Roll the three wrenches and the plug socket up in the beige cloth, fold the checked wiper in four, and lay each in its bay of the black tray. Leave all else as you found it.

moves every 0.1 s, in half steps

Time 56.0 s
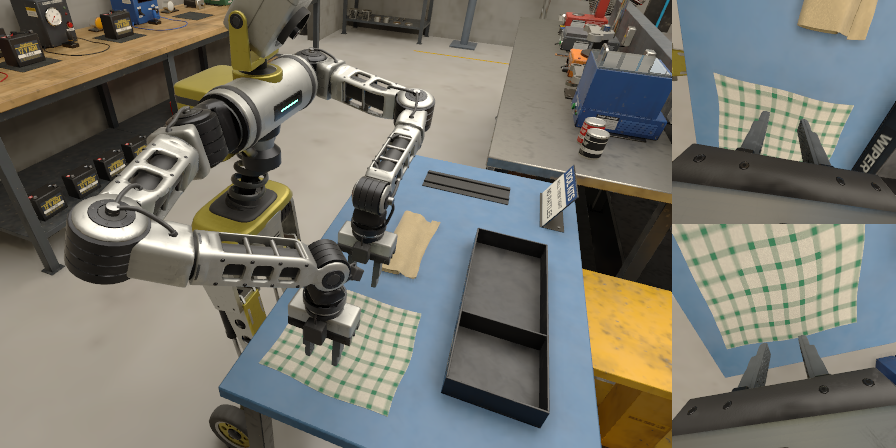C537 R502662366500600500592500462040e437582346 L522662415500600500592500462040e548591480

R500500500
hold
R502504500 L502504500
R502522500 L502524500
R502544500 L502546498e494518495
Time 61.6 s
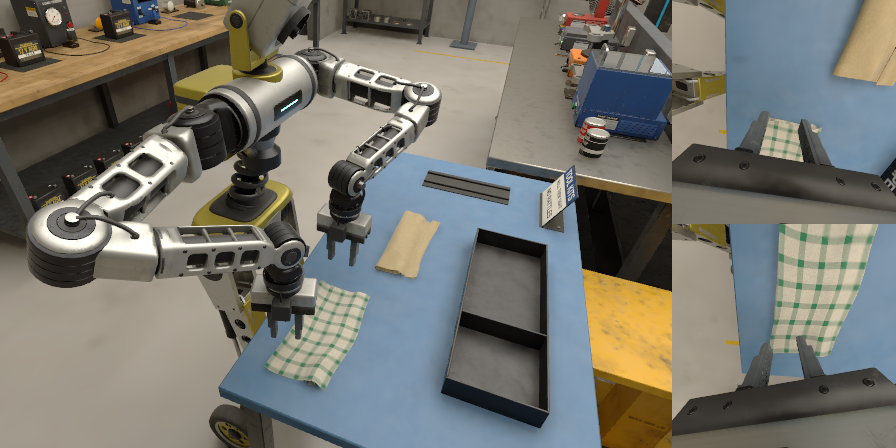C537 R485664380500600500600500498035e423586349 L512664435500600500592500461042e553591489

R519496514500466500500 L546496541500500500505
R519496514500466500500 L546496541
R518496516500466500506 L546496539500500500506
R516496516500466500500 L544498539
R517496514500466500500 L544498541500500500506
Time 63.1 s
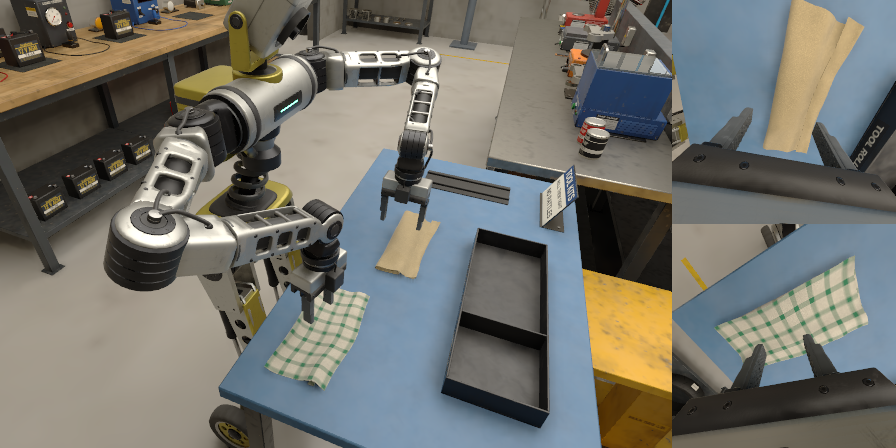C537 R499661392500600500558500581053e448584346 L548661468500600499592500461084e560583535

R519496514500468500500 L524498521
R515498512500472500500 L513500512
R509498509500480500500 L507500507
R506500505500490500500 L506500505
R502500500
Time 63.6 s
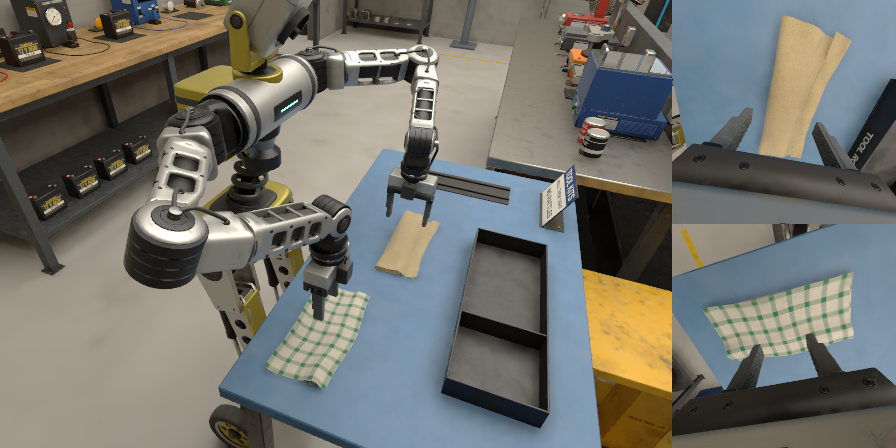C537 R502661395500600499538501592060e454584347 L552661471500600499592500461084e560583540

hold
hold
R496524502500498500500
R494548501500496500500
R492562499502496500500
R492566501502496500500
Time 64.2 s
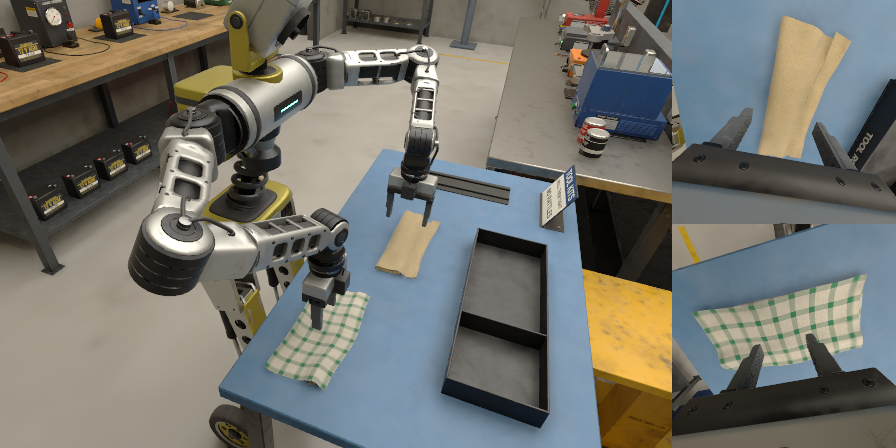C537 R501670395500600500536500593060e455587347 L552661471500600499592500461084e560583540

R494554501500496498500
R496534500
R496520500500498500500
R500512500500498500488
R502506500500500500500
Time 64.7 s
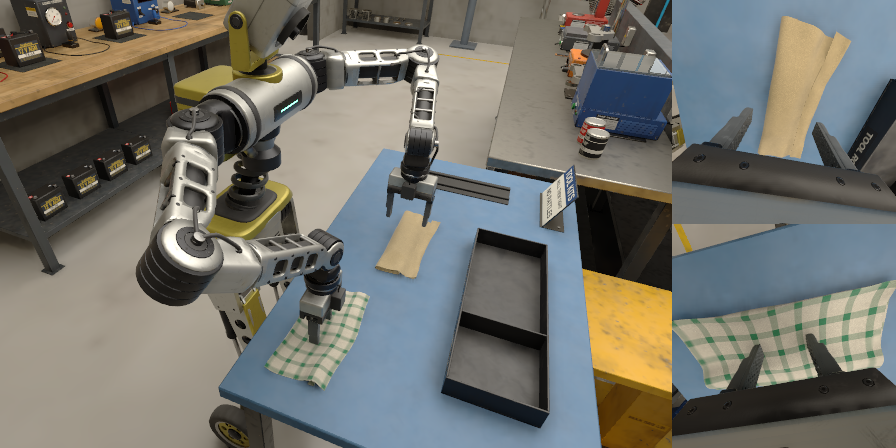C537 R500679395500600500534500594052e456592347 L552661471500600499592500461084e560583540

R502502498500500500490
R504502498500500500490
R504502498500500500490
R504502498500500500490
R504502498500502500490
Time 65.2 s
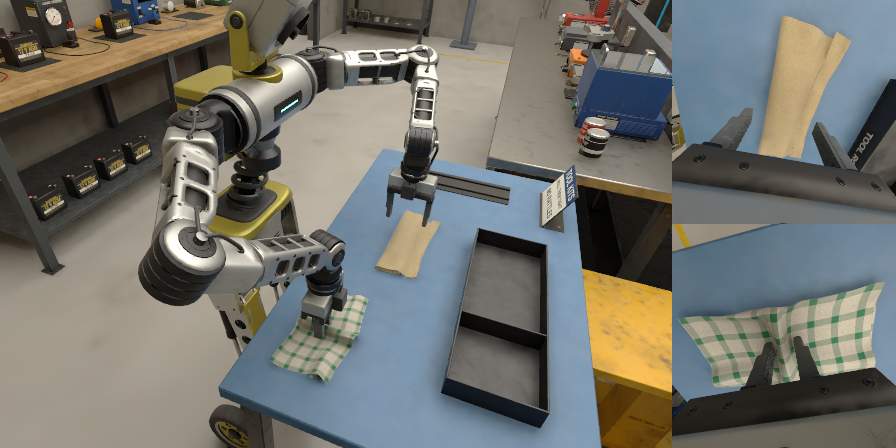C537 R501679395500600500534500594028e457592347 L552661471500600499592500461084e560583540

R504502498500502500490
R502502496500500500490
R502502496500500500491
R502502498500500500493
R502500498500500500494
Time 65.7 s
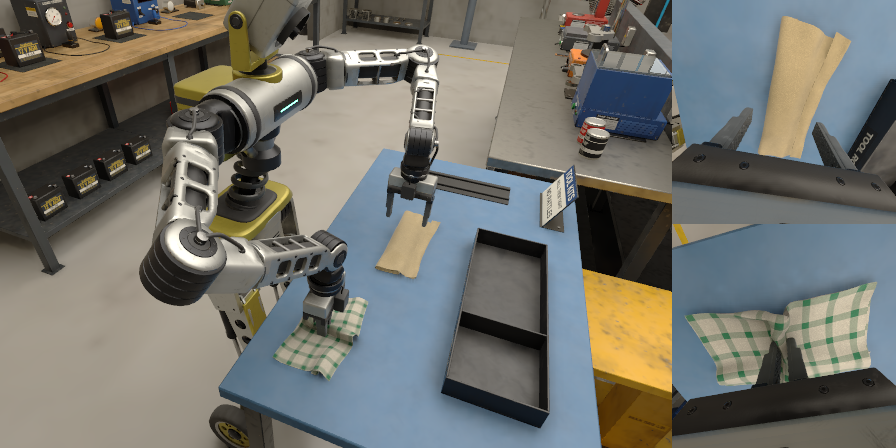C537 R502679394500600500534500594011e457592348 L552661471500600499592500461084e560583540

R502496498500500500495
R500482498500500500495e498488500
R500468500500500500495e494480497
R500462502
R500464500
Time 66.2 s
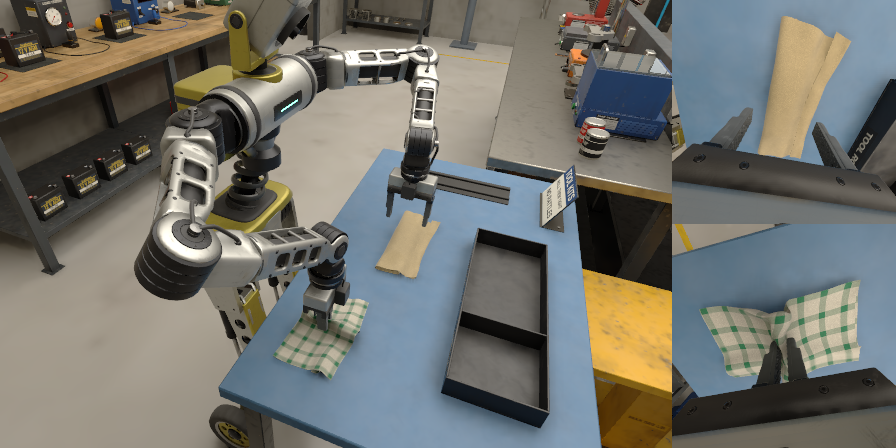C537 R502673394500600500534500594010e456588347 L552661471500600499592500461084e560583540

R500478500
hold
hold
hold
R500468500 L498530502502502500500
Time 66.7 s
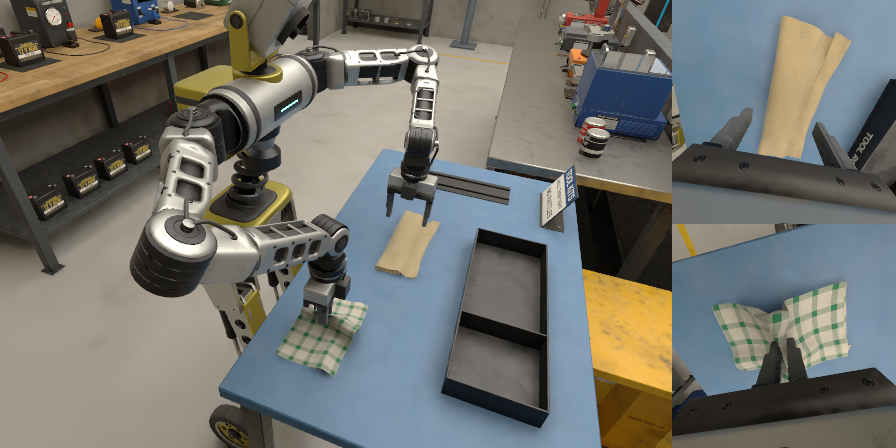C537 R502670394500600500534500594010e455587347 L552661471500600500592500461084e560583540

R500434500 L496558504502504500500
R502414500 L496562504
R508408503 L498552504e501522490
R533420514500500498500 L500546502e501518490
R564438523498500496500 L500538500500500500480e501516492
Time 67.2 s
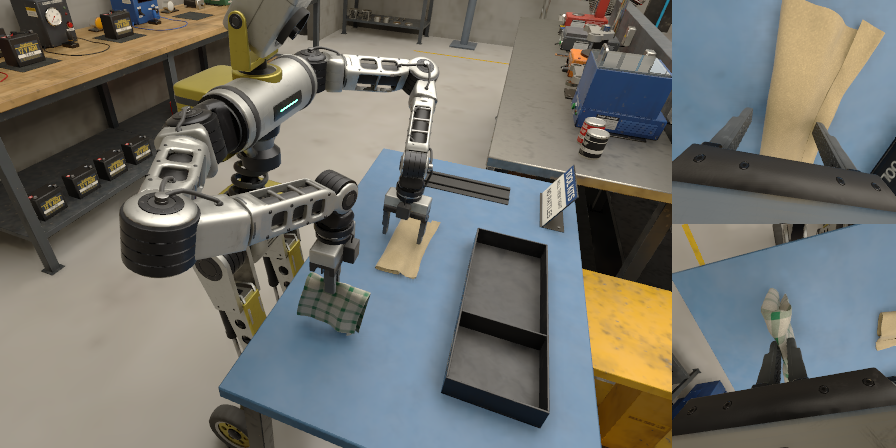C537 R507647396502600500534499594010e453579347 L552677472500600501591501460084e560590537

R587458532496500496500 L500522498
R598474537497500494500e597476531 L500506498500500500467
R602482538499500492500e592478539 L500500498
R602484538499500492500 L500500498500500500496
R602482538497500492500
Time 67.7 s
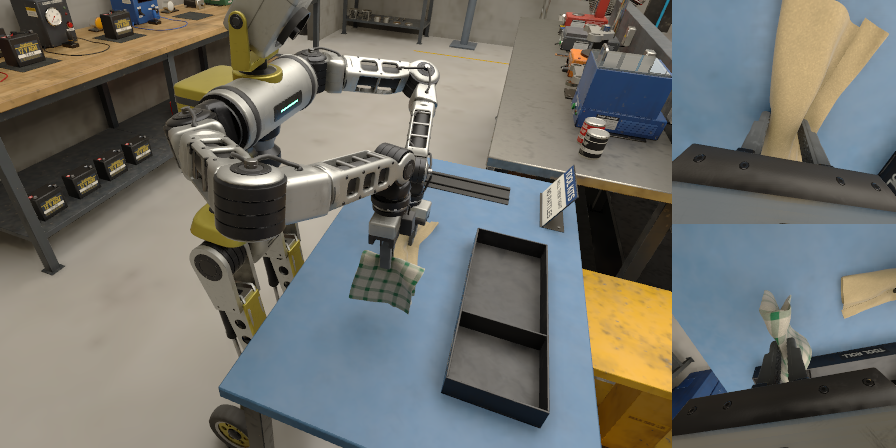C537 R532641405506600498535500594010e478573356 L552679472500600501591501459039e560591535

R602482538497500492500 L500500500500500500494
R605484536499500492500 L498500500
R605486532499500492500 L498502500500500500492
R608486522497500490500
R609490512497500490500 L498502500500500502494
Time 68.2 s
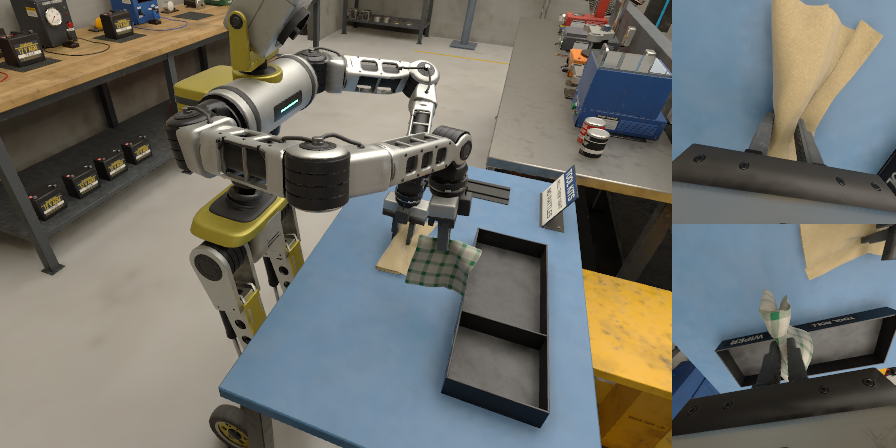C537 R564636415514599495535500594010e498573372 L551679472500600500591500459027e560591535

R611494500497500492500
R610498488497500492500 L500500498500500500491
R605504478495500491500
R598512469495500489500 L498502498500500500492
R563534457
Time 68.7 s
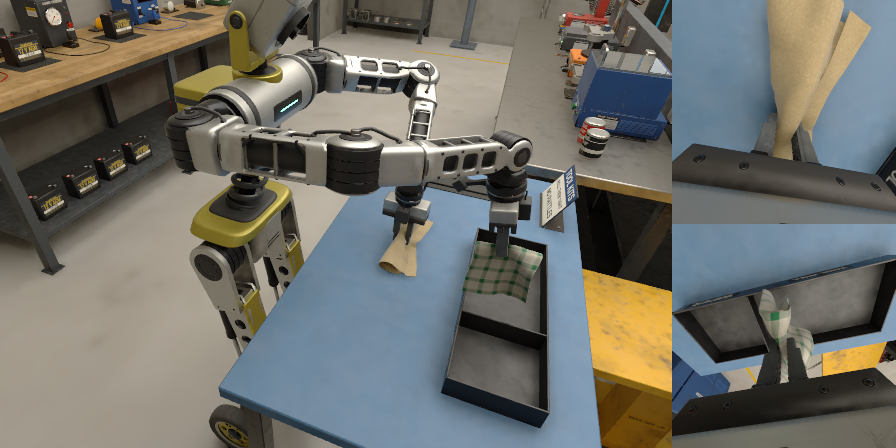C537 R591637411520598493535500594010e511578391 L551678471500600500591500459021e560591535

R524556446 L498502500500500502490
R499562437 L498502498
R485558436
R481548437
R481538437
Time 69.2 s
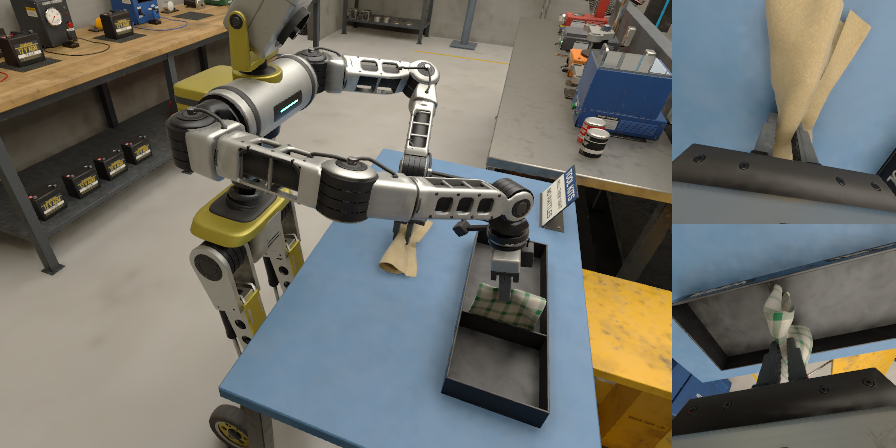C537 R590652394521597492535500594010e509586386 L551678471500600500591500459020e560591535

R481538439
R482542442
R484546446
R486548448
R488548450
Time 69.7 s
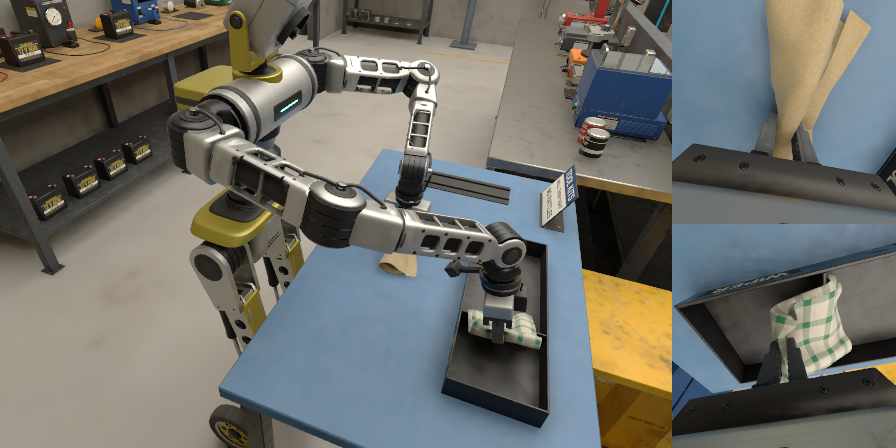C537 R585663380521597492535500594010e504593378 L551678471500600500591500459020e560591535

R489544452
R487540454
R487538456
R488530460
R488522464
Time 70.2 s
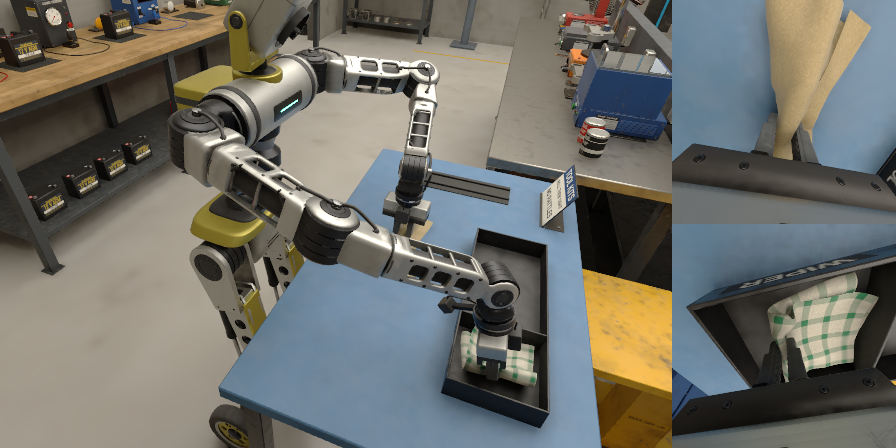C537 R582674367521597492535500594010e501599377 L551678471500600500591500459020e560591535

R492512479
R497504494
hold
hold
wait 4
L502472498
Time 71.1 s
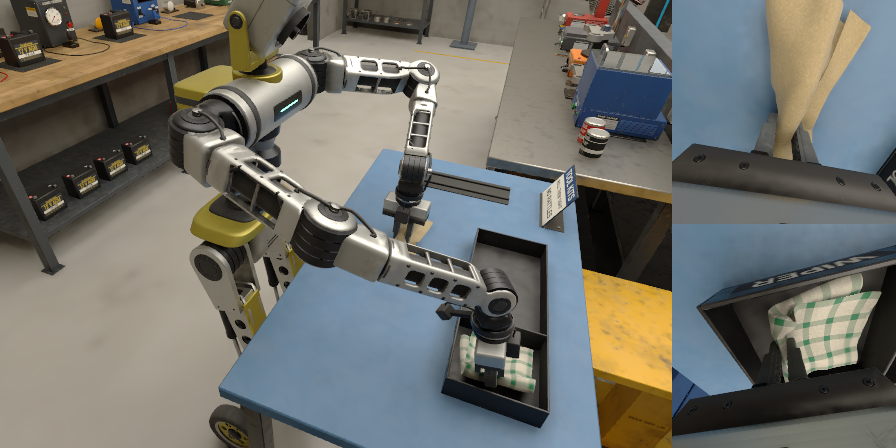C537 R581675365521597492535500594010e501600376 L551678471500600500591500459020e560591535

L509440493500500498500
R500500500 L525424475499500494490
L539424456497498490491
L556446436494496485491
L563472423490496479500e506486444
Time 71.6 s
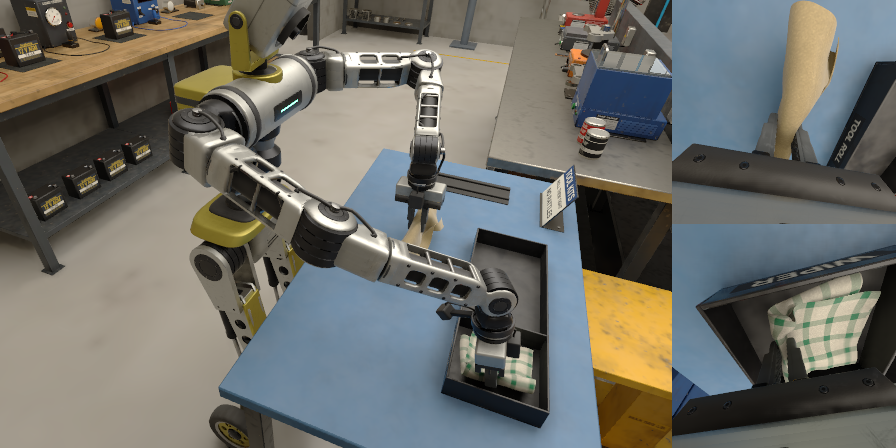C537 R581675365521597492535500594010e501600376 L558662464506600498592494460019e561584531

L568486415491496477500e504492432
L570490417491496477500e501498438
L572496432492496483500e498504445
L577498446495498489500
L577506460
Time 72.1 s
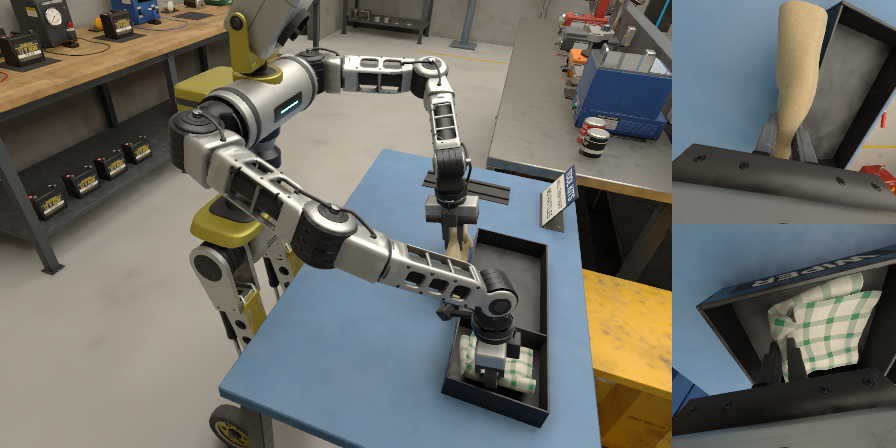C537 R581675365521597492535500594010e501600375 L579660442523597492590475465019e561584514

L576510468498500498500
L571518474
L565522477
L561526479
L557528478
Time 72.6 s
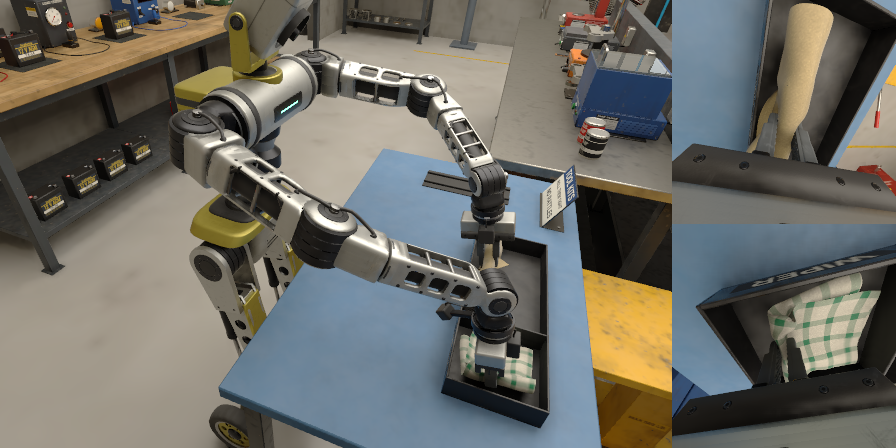C537 R581675365521597492535500594010e501600376 L597664435523597491590475465019e559592503

L551526480
L542526483
L527526491
L513524495
L504514498
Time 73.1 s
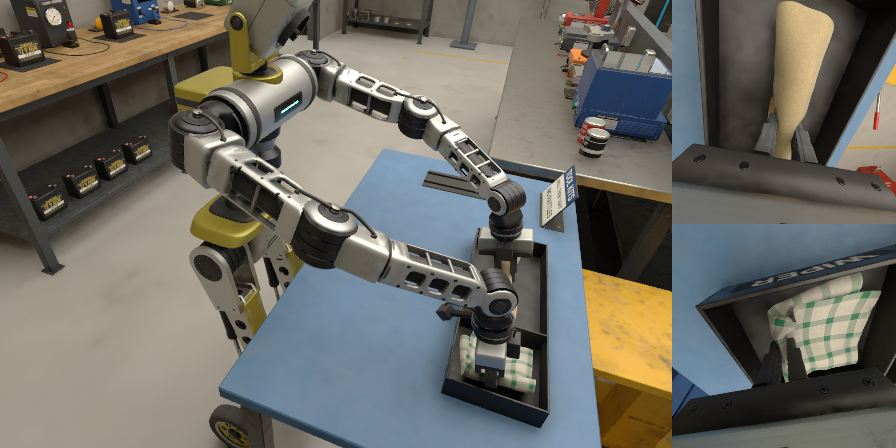C537 R581675365521597492535500594010e501600376 L608673431524597491590474465019e553600491

hold
hold
hold
L500502500500500500510
L500502502500500500537
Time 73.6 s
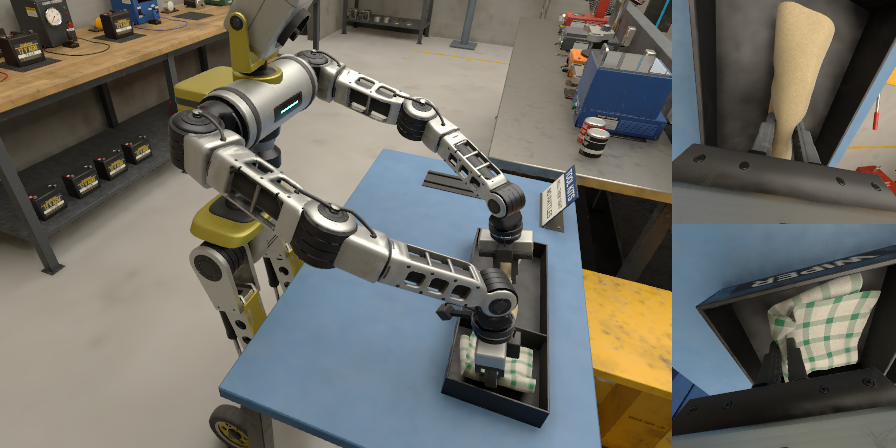C537 R581675365521597492535500594010e501600376 L608673431524597491590474465039e553600491

L500500502
L502496504
L496476504e511476513
L487454507500500500504
L479444512
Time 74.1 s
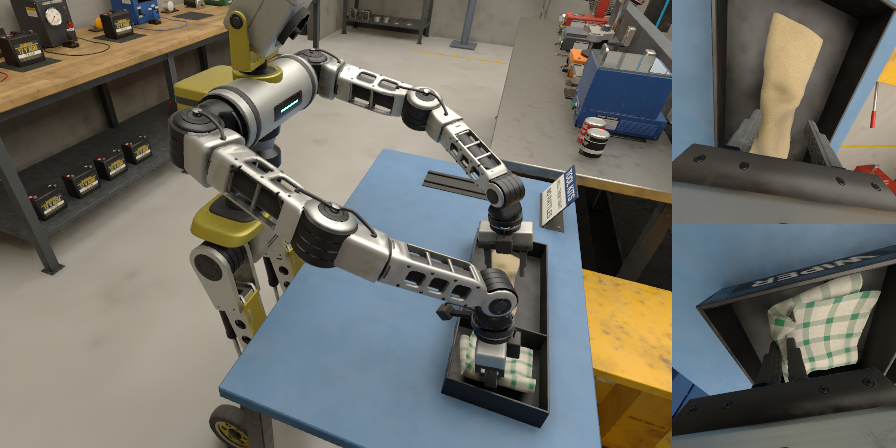C537 R581675365521597492535500594010e501600376 L606666432524597491590474465060e556595495

L466446518502500504500
L446452528505500511500
L427460538506500515500
L417466543506500517500e514466558
L416468545506500519500e508468551
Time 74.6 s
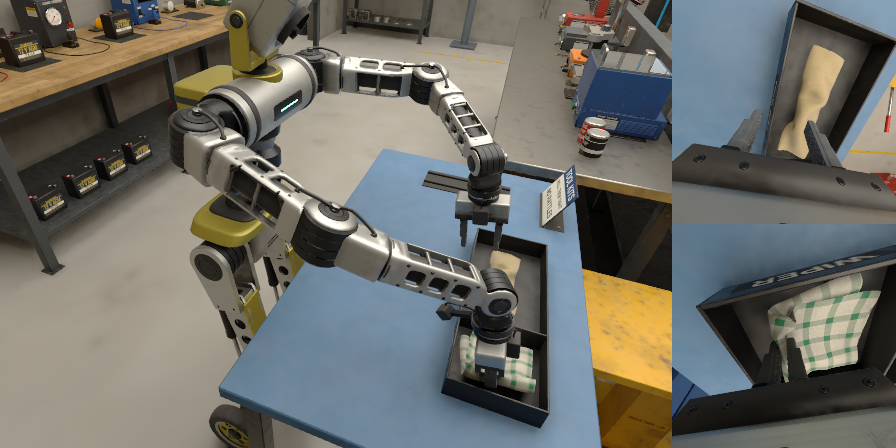C537 R581675365521597492535500594010e501600376 L590655440516599494592483464060e561585510

L416470547506500519500e507474549
L416470545506500519500e503476547
L427472538506500517500
L440478531507500513500
L466486518
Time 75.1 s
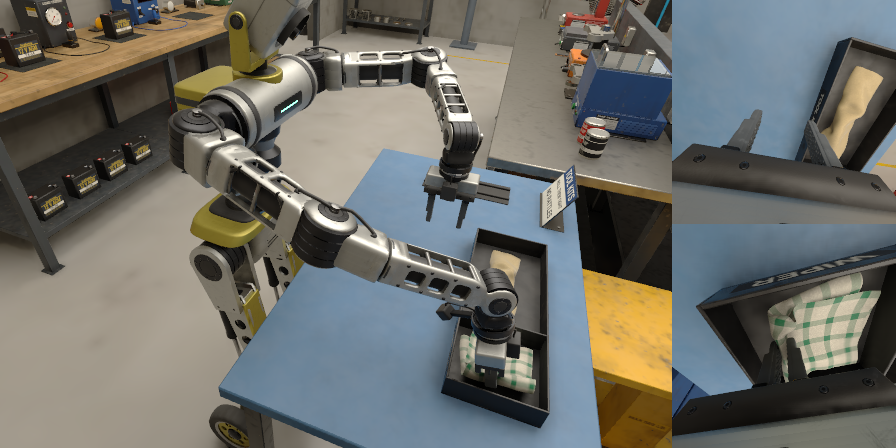C537 R581675365521597492535500594010e501600376 L570647451502600499593498464060e561579522

L489498507502500504500
hold
L500500498
hold
hold
R500500500500500500514
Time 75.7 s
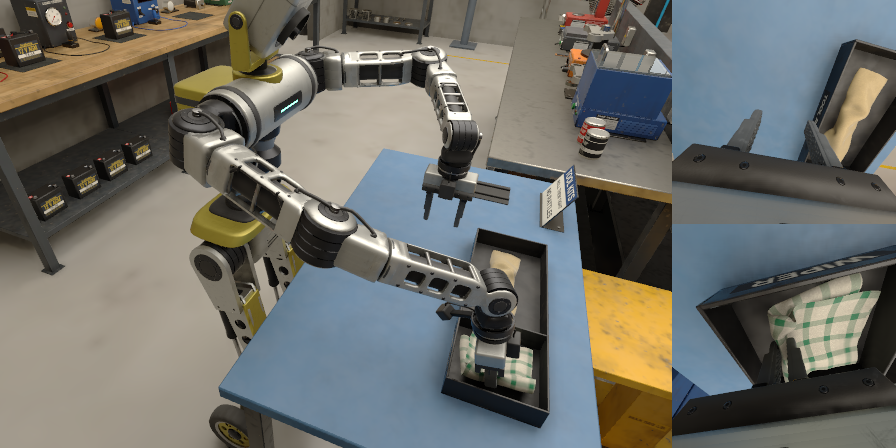C537 R581675365521597492535500594010e501600376 L569647452500600500593500464060e561579522

hold
R500498500
hold
R498486500
R494464503
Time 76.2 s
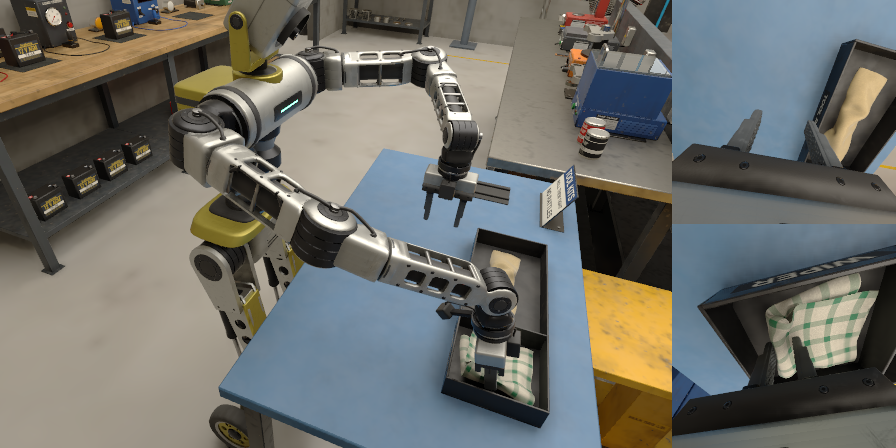C537 R581674365521597492535500594024e500599375 L569647452500600500593500464060e561579522

R487448505
R481442506e480454467
R466444512502500502508
R443450522503500508500
R424458530505500513519
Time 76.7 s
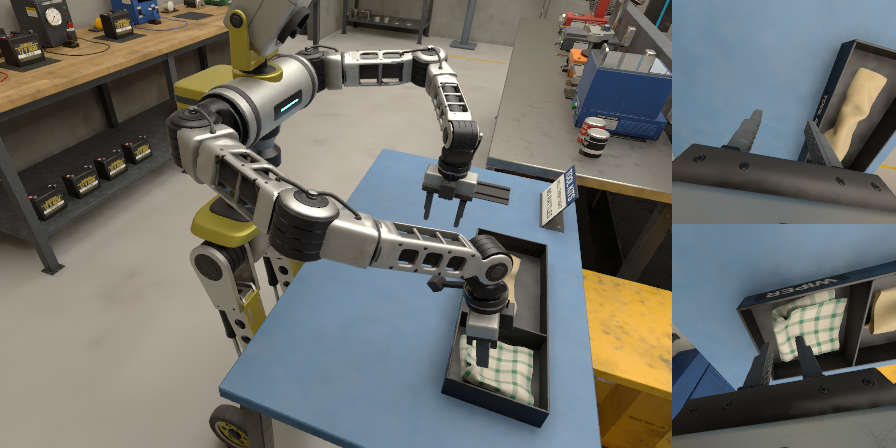C537 R574660368520598493535500594032e492588365 L569647452500600500593500464060e561579522

R412464534506500515500
R405466538506500517510
R403466539506500519500
R409470536506502517507
R420474531506502515500
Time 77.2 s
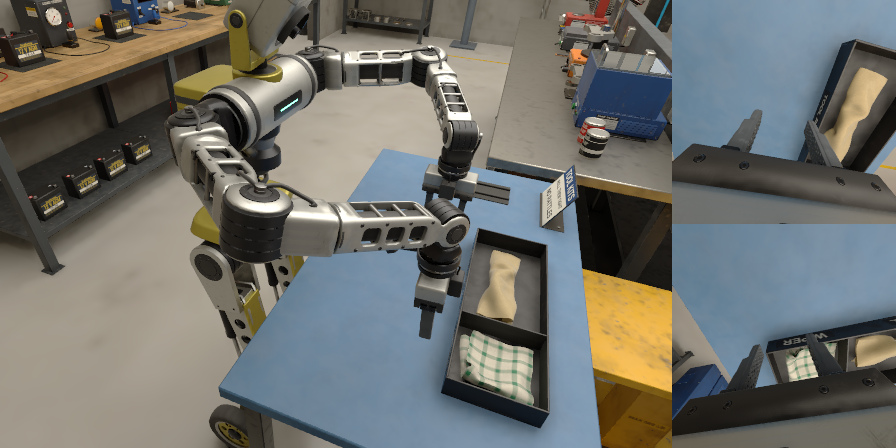C537 R547649378505600498536500593060e478580355 L569647452500600500593500464060e561579522

R445482522505500511500
R477492509
hold
hold
R500500502
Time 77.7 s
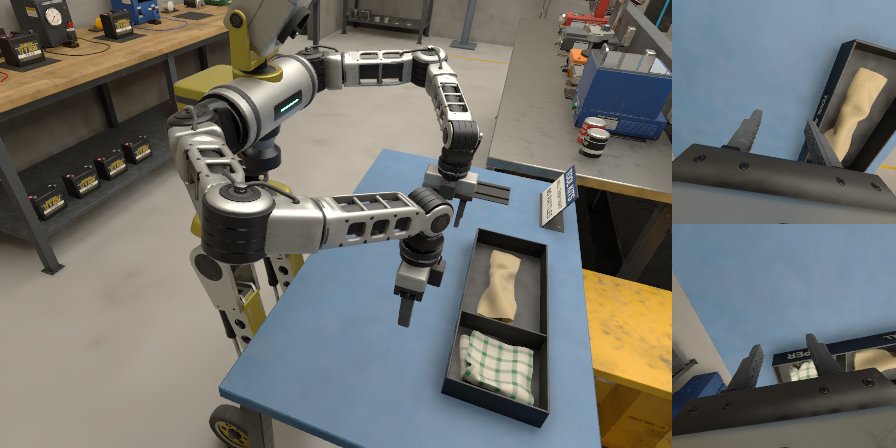C537 R540647381501600500536500593060e474579353 L569647452500600500593500464060e561579522

hold
hold
hold
hold
hold
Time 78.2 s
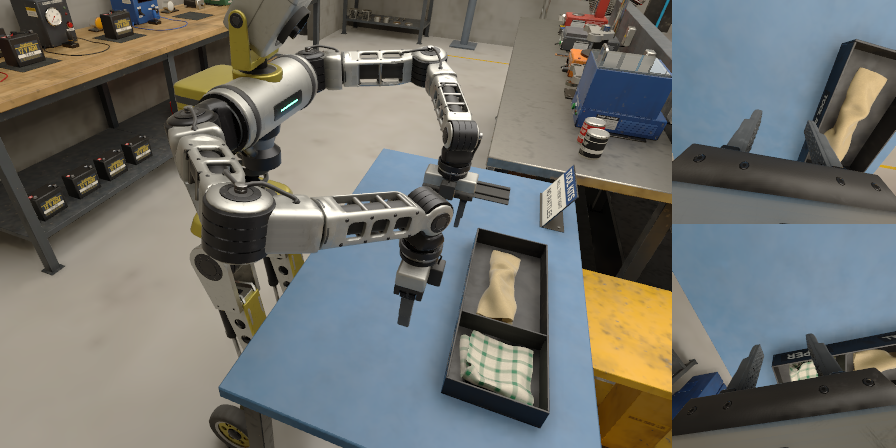C537 R540647381500600500536500593060e474579353 L569647452500600500593500464060e561579522

hold
hold
hold
hold
hold
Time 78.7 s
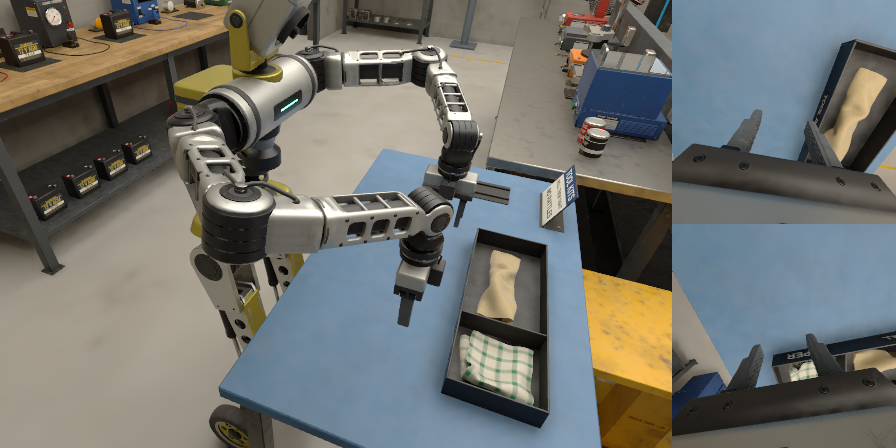C537 R540647381500600500536500593060e474579353 L569647452500600500593500464060e561579522

done
